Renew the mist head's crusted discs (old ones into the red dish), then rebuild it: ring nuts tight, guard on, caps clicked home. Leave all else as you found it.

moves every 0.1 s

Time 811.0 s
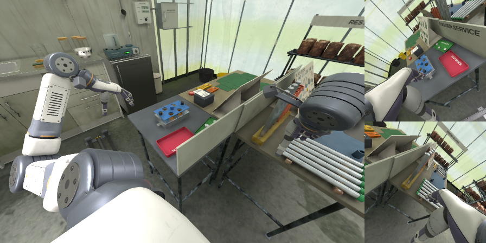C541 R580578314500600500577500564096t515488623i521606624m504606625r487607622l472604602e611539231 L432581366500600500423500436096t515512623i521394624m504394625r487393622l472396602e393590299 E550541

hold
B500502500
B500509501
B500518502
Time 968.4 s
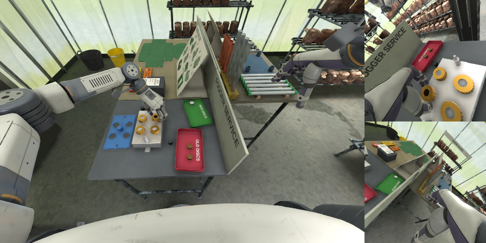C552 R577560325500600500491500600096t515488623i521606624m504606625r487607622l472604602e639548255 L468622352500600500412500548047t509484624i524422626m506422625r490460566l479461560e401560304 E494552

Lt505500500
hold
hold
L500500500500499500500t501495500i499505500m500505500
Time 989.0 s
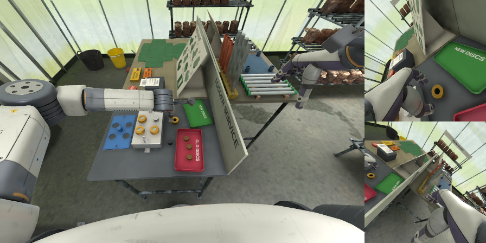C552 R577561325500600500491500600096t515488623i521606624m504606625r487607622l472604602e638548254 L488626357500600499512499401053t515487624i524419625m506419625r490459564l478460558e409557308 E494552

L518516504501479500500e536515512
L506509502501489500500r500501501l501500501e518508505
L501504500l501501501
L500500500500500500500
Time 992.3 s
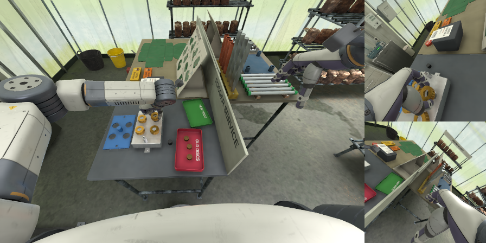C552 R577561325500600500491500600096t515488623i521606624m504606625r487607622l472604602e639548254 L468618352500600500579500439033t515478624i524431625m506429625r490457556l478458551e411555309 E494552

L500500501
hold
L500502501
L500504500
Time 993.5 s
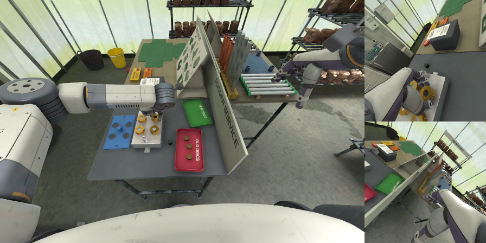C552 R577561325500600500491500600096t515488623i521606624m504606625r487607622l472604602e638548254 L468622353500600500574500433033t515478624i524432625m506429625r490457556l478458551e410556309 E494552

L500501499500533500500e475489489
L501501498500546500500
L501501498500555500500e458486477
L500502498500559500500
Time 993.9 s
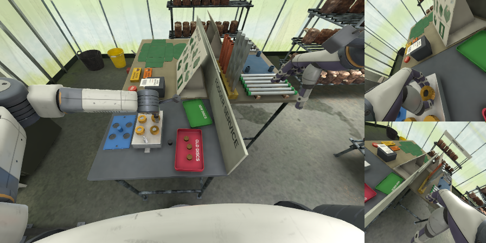C552 R577561325500600500491500600096t515488623i521606624m504606625r487607622l472604602e639548254 L468622352500600500529500404033t516478624i524431625m506429625r490457556l478458551e398552303 E494552

L500501499500560499500e462489472
L500502499499558499500e473483478
L500501499500548499500
L499501500500539499500e494483493
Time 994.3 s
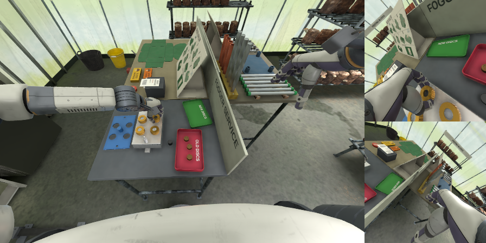C552 R577561325500600500491500600096t515488623i521606624m504606625r487607622l472604602e639548254 L468623352500600500449499414033t516478624i524432625m506429625r490457556l478458551e387546295 E494552

L500501500500533500500
L500501501500528500500
L500501501500516499500
L500501501500506499500
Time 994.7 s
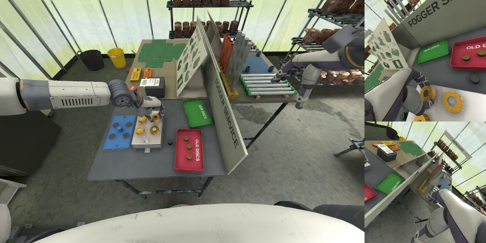C552 R577561325500600500491500600096t515488623i521606624m504606625r487607622l472604602e639548254 L468622352500600500425500434033t516479624i524432625m506430625r490457556l478458551e387542294 E494552

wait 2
Lt501485497i499506499m500507498
Lt500497500i500501500m500502500
L500502501t500502500i500498500m500498500
Lt500503500i500496500m500496500
Lt500504500i500493500m500494500r500500501l500500501
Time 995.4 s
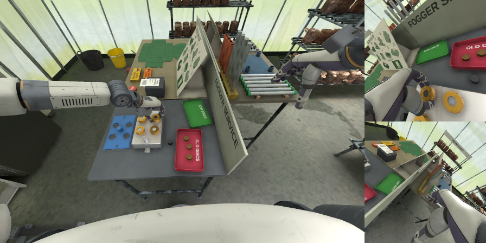C552 R577561325500600500491500600096t515488623i521606624m504606625r487607622l472604602e639548254 L468623352500600500424500434037t516481624i524430625m506428625r490457556l478458551e386542294 E494552

Lt499504500i500493500r500500503l500502504
Lt499502500r500501503l500501503
Lt499500500r500502506l501502505
L500500504i499500500r500501504l501500503
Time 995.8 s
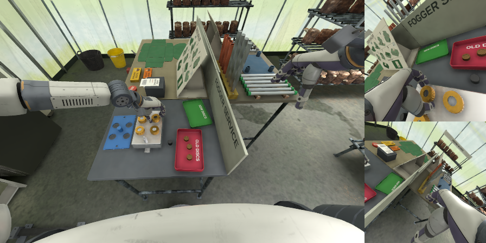C552 R577561325500600500491500600096t515488623i521606624m504606625r487607622l472604602e639548254 L468623352500600500425500434047t515485624i524423625m506423625r490458560l478460554e387542294 E494552

L499500517r500500504l500500503
L502500526r500500502l500500502
L511500526t499497500r500500502e517502514
L521500517t500493499r500500502l500500501e521499516
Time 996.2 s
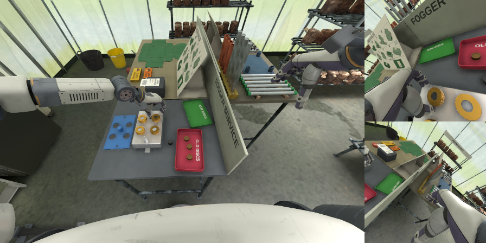C552 R577561325500600500491500600096t515488623i521606624m504606625r487607622l472604602e639548254 L468623359500600499425500434052t514490625i523423625m506423625r490459564l478460558e391544298 E494552

L527500506t502491500r500500502l501500501
L527500494t507490500r500501501
L520500482t510492500r500501501
L510500474t514497501l500501501
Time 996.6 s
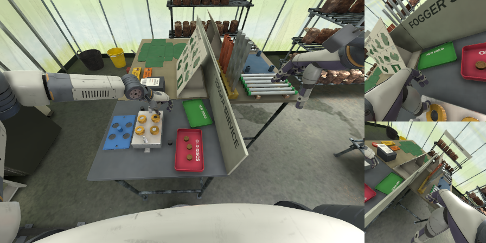C552 R577561325500600500491500600096t515488623i521606624m504606625r487607622l472604602e638548254 L478623359500600500424500435038t510476623i523423625m506423625r490460566l479460559e396542301 E494552

L494501475t511504501
L482502482t506507501e483495487
L476502494t502509501
L476502505t497510501
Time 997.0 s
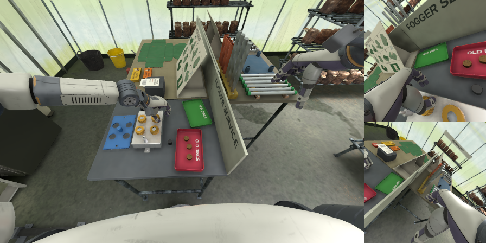C552 R577561325500600500491500600096t515488623i521606624m504606625r487607622l472604602e638548254 L473623353500600500425500434040t525478624i523423625m506423625r490460566l479461560e391541298 E494552

L482502516t494508501
L491501524t489504501
L505501525t488497500
L517501519t490489500
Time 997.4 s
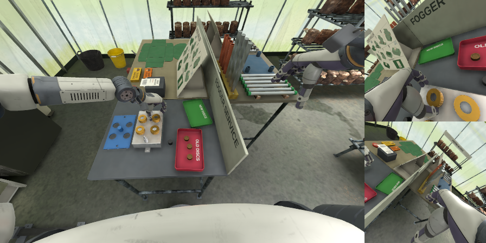C552 R577561325500600500491500600096t515488623i521606624m504606625r487607622l472604602e639548254 L470623360500600499425499434060t517498624i523423625m506423625r490460566l479461560e392543298 E494552

L525500508t495484500e520497514
L526500494t502482500
L520500481t509485500
L509501474t513493500
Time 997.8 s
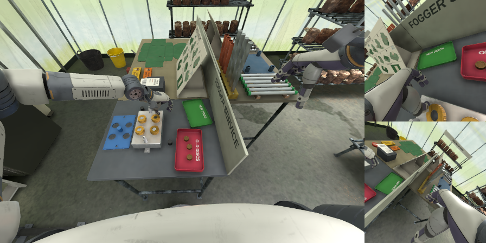C552 R577561325500600500491500600096t515488623i521606624m504606625r487607622l472604602e638548254 L478623359500600500424500435037t506475623i523423625m506423625r490460566l479461560e397541301 E494552

L494502475t512502501
L483502482t508507502
L476502494t504511502
L475502505t499513502
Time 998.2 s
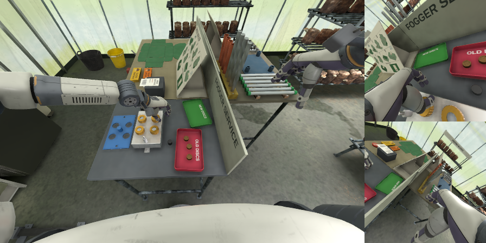C552 R577561325500600500491500600096t515488623i521606624m504606625r487607622l472604602e638548254 L474623353500600500425500434035t524473623i523423625m506423625r490460566l479461560e391540298 E494552

L480502517t494513501e496501497
L489502525t488510501e506502505
L503501526t486501500
L516501520t489491500
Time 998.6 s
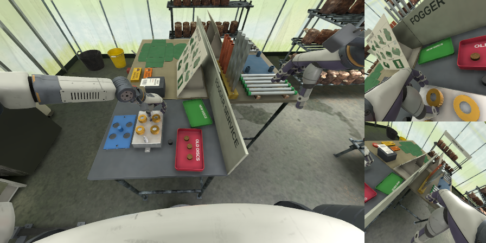C552 R577561325500600500491500600096t515488623i521606624m504606625r487607622l472604602e639548254 L470624360500600499425499434060t518498624i523423625m506423625r490460566l479461560e392541299 E494552

L525500508t493486500
L527499495t501484500
L521499482t508484501
L510500473t514491501
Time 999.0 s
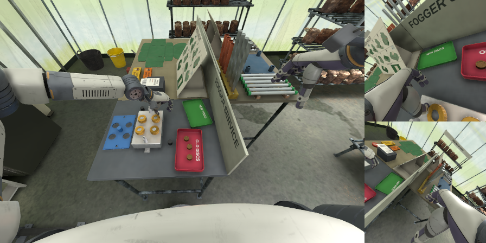C552 R577561325500600500491500600096t515488623i521606624m504606625r487607622l472604602e638548254 L478623359500600500424500435040t504477622i523423625m506423625r490460566l479461560e397541301 E494552

L495501470t514500502e487492490
L482502475t510507502e482493486
L472502489t505510502
L470501501t501511501
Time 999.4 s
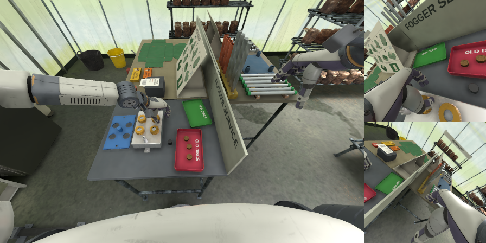C552 R577561325500600500491500600096t515488623i521606624m504606625r487607622l472604602e638548254 L474623351500600500424500434037t520475624i523423625m506423625r490460566l479461560e391538297 E494552

L480500505t498508500
Lt495506500
Lt495501500
hold
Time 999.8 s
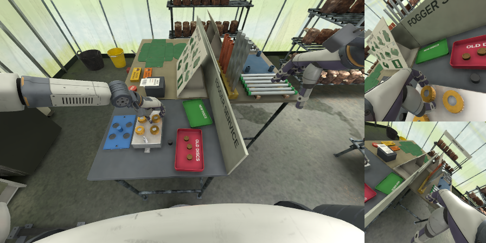C552 R577561325500600500491500600096t515488623i521606624m504606625r487607622l472604602e639548254 L468623352500600500425500434048t517486625i523423625m506423625r490460566l479461560e388539295 E494552

Lt498497500i500502500m500502500
L500500500500501500500t499494500i500504500m500505500
L500500500500502500500i500504500
L500500500500502500500t500495500i500504500m500505500
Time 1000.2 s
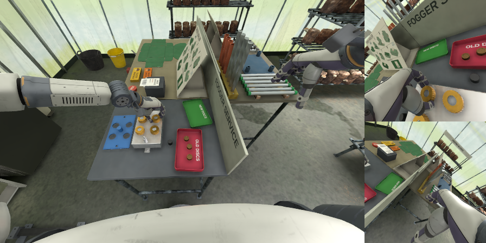C552 R577561325500600500491500600096t515488623i521606624m504606625r487607622l472604602e639548254 L468623352500600500424500435040t515482625i523427625m506427625r490460566l479461560e388539295 E494552

L500500500500502500500t499500500i500504500m500505500
L500500500500502500500t500501500i500504500m500505500
L500500500500503500500i500504500m500499500
L500500500500510500500t500496499i501500500m500502499e498511500
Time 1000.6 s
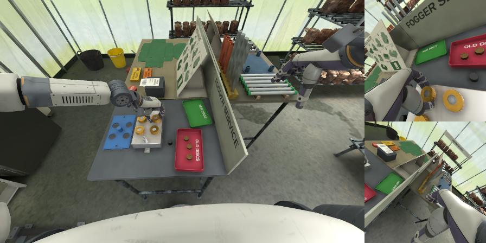C552 R577561325500600500491500600096t515488623i521606624m504606625r487607622l472604602e638548254 L468623352500600500422500438038t515483625i524430625m506429626r490460566l479461560e388539295 E494552

L500500500500519500500t501481496i499506498m500508497r500500498l500499499e494528498
Re500499499 L500500500500525500500t502471492i499511497m499514495r500500497l501500497e492540497
L500500500500529500500t501473493l501499497e497546498
Re500498499 L500500501500537500500t501471492i499512497m500514495r500500497e507544504
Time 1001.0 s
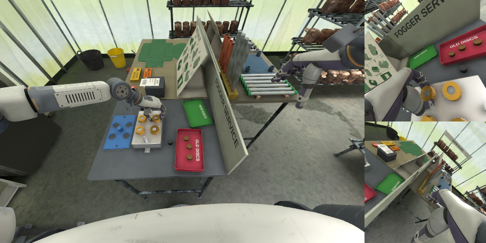C552 R577561325500600500491500600096t515488623i521606624m504606625r487607622l472604602e639548254 L468624352500600499406499465034t517479624i524431625m506430625r490460564l479461557e386554294 E494552

L500500501501542500500t499474492i498511497r500500497l501500497
L501500501501530499500t499470491i498513497m500515495r500500497l500500498
L501500501500514499500t500467489i498515496m499517494r500500497l500500498
L501499501500503500500t500465488r500500497l500500498
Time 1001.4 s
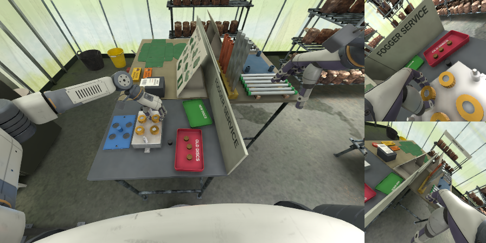C552 R577561325500600500491500600096t515488623i521606624m504606625r487607622l472604602e638548254 L468623352501600500400501505033t517479624i524432625m506431625r490460560l479460554e390562297 E494552

Ll500499498
Lt499466488m500517493r500499498l500499498
L501500501500509501500
L501500501500527501500
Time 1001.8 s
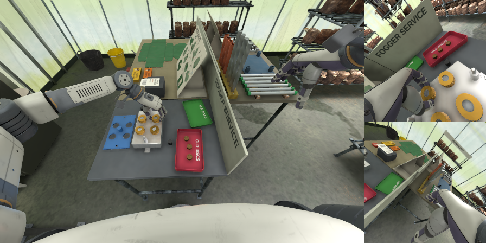C552 R577561325500600500491500600096t515488623i521606624m504606625r487607622l472604602e639548254 L468623352500600500400500506033t517479624i524432625m506430625r491460558l479459552e391562298 E494552

L501500501501540500500r499499499l500499499e531505521
L501500502500545500500
L501500502500537500500
L502500501500520500500t499466488r500499499
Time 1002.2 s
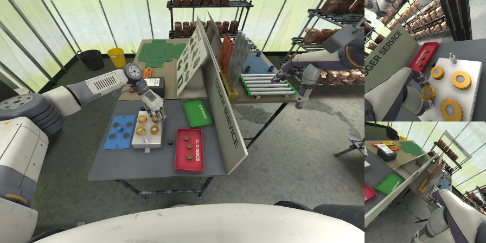C552 R577561325500600500491500600096t515488623i521606624m504606625r487607622l472604602e639548254 L468624352500600499417501556033t517479624i524432625m506430625r490459557l478459551e404565305 E494552

hold
hold
hold
L502500502501511501500e512495507
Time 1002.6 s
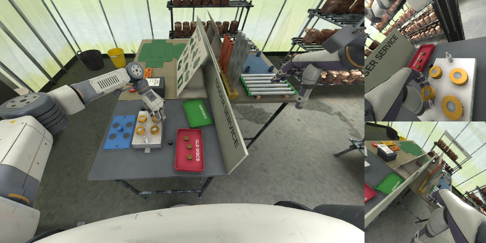C552 R577561325500600500491500600096t515488623i521606624m504606625r487607622l472604602e639548254 L468624352501600499423501564033t517479624i524432625m506430625r490458556l478458551e405565306 E494552

L502500502501520501500
L502499502500516501500
L502499502500507500500t498466488r500499500
hold
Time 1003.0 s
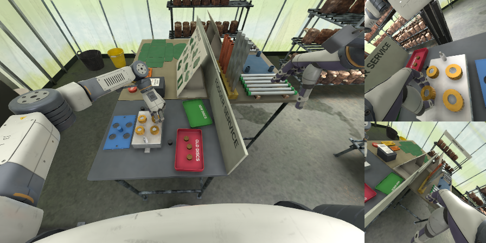C552 R577561325500600500491500600096t515488623i521606624m504606625r487607622l472604602e639548254 L467624352500600499437501577033t517479624i525432625m506430625r490458556l478458551e410564308 E494552

hold
hold
L502500501501511501500
L502500501501520501500
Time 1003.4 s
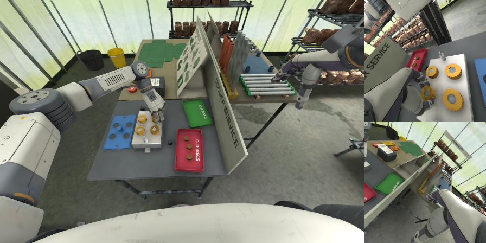C552 R577561325500600500491500600096t515488623i521606624m504606625r487607622l472604602e639548254 L468624352501600499437501578033t517479624i524432625m506430625r490457556l478458551e412564309 E494552

L503499502500517501500
Lt497466488
hold
L502500501
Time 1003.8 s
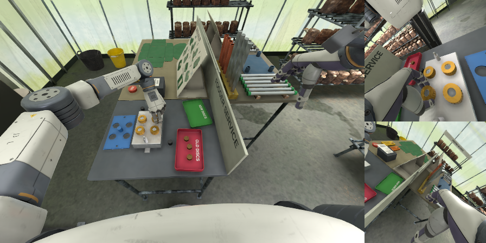C552 R577561325500600500491500600096t515488623i521606624m504606625r487607622l472604602e639548254 L468624352500600499453501588033t518479624i524431625m506430625r490457556l478458551e416564310 E494552

hold
L502500501501506500500
L502500501501517500500t494467488i498516495
L502499501501519501500
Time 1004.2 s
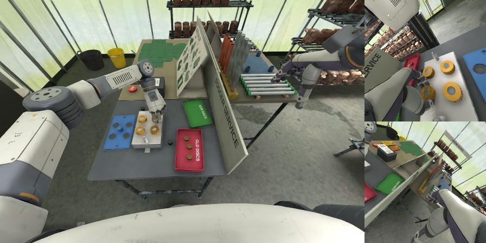C552 R577561325500600500491500600096t515488623i521606624m504606625r487607622l472604602e639548254 L468624352501600499461501592033t520479624i524431625m506431625r490457556l478458551e418564311 E494552

L502499501501512501500e512493506
Lt489467488m500515494
hold
Lt486467488
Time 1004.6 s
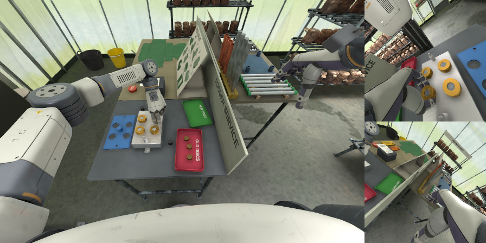C552 R577561325500600500491500600096t515488623i521606624m504606625r487607622l472604602e639548254 L468623352501600500469501595032t522478624i524431625m505432625r490457556l478458551e420562312 E494552

Lt494475493i499513497m500511496
L501500501t496491499i500504499m500504499
Lt500501500i500499500m500499500
Lt499503500i500497500m500497500
Lt498505500i500495500m500495500
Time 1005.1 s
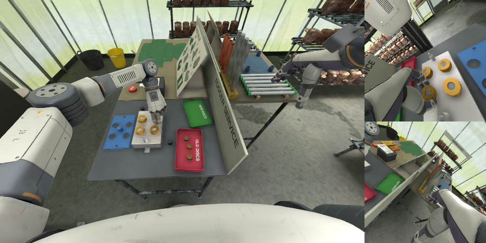C552 R577561325500600500491500600096t515488623i521606624m504606625r487607622l472604602e639548254 L468623352501600500470500595036t524481624i524429625m505430625r490457556l478458551e420562312 E494552

L500499501t494507500i500492500m501490500r500501502l500501501
L500496500t493505500m501493500r500502506l501502505
L498491500t494502500i500497500r500501504l500501504
L495486499500498500500t497499500r500501503l500501503
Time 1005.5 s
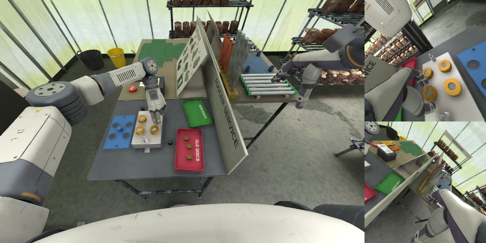C552 R577561325500600500491500600096t515488623i521606624m504606625r487607622l472604602e638548254 L468621352500600500470500595050t516486624i524421625m506422625r490459561l478460555e420561312 E494552

L486484497500489500500r500500502l500500502
L476486495500480500500t499499500
L469490494500469500500r500500502
L468493493500460500500r500500502l500500502e445497473
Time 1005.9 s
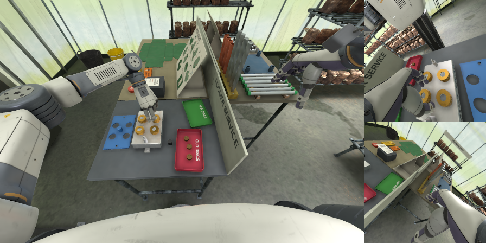C552 R577561325500600500491500600096t515488623i521606624m504606625r487607622l472604602e639548254 L458616350500600500441499581049t515485624i524422625m506422625r490459563l478460557e406559307 E494552

L468496493499456499500e443497465
L467498493500454499500r500500502e445498461
L468500493500454500500l501500501e449499456
L468501493500454500500r500501501e454497454
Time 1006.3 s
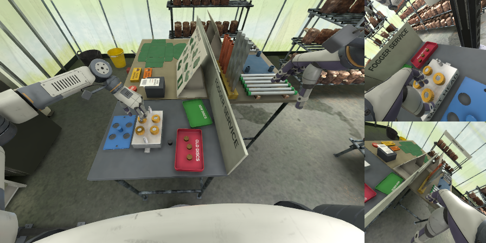C552 R577561325500600500491500600096t515488623i521606624m504606625r487607622l472604602e639548254 L445616348499600500404499529049t515485624i524422625m506422625r490459565l479460559e384559292 E494552

L468503493500454499500r500501501e459497452
L467506493500454499500e463495450
L469507493500455500500
L470510493500455500500l500501501
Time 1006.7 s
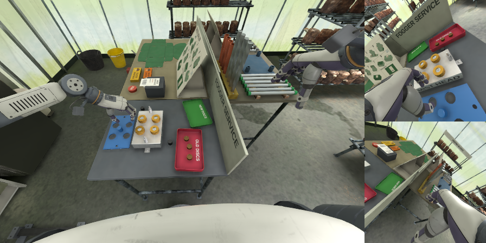C552 R577561325500600500491500600096t515488623i521606624m504606625r487607622l472604602e639548254 L432618345499600500406499465049t515485624i524422625m506422625r490460566l479460559e369556272 E494552

L472513494500457500500
L475517494500460499500
L483518496500470499500
L490517498500480500500
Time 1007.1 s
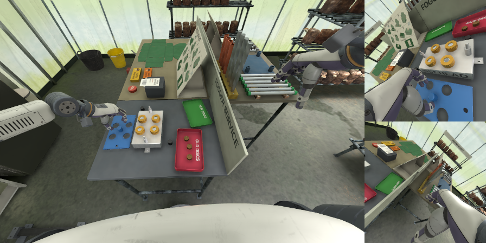C552 R577561325500600500491500600096t515488623i521606624m504606625r487607622l472604602e639548254 L423624343501600500434500425049t515485624i524422625m506422625r490460566l479461560e363556260 E494552

L496511500500490500500
hold
hold
hold
L501506500t500495500i500505500m500505500
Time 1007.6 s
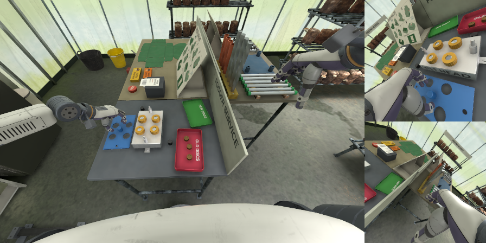C552 R577561325500600500491500600096t515488623i521606624m504606625r487607622l472604602e639548254 L422626343500600500439500421049t515485624i524422625m506422625r490460566l479461560e362556259 E494552

L501511500e502500505
L500515500t500495500i500505500
L499512500t500496500i500505500m500505500
L500509499t500496500i500505500
